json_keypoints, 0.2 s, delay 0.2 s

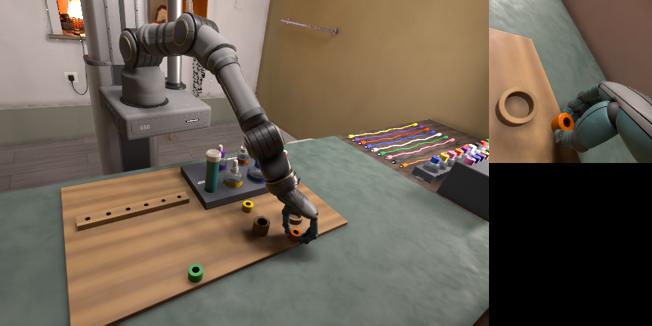R 681 99 764, 0 0 -100, 91 41 0, 21, tips 13 23 104, 18 57 105, 3 56 105. Base. Camera 919 -292 1177, -64 57 -51, 60 79 13
{"arm": {"points": [680.5, 98.8, 883.9, 662.3, 90.6, 763.9, 699.2, 107.3, 763.9], "thumb": [12.6, 23.2, 103.7], "index": [17.6, 56.8, 105.1], "middle": [3.2, 55.8, 104.9]}, "base": [0.0, 0.0, 0.000]}

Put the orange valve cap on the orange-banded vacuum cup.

{"arm": {"points": [675.4, 99.4, 902.2, 664.4, 94.5, 782.1, 686.8, 104.6, 782.2], "thumb": [14.3, 40.3, 98.3], "index": [17.1, 43.0, 101.1], "middle": [4.1, 48.7, 102.8]}, "base": [0.0, -0.2, 0.000]}
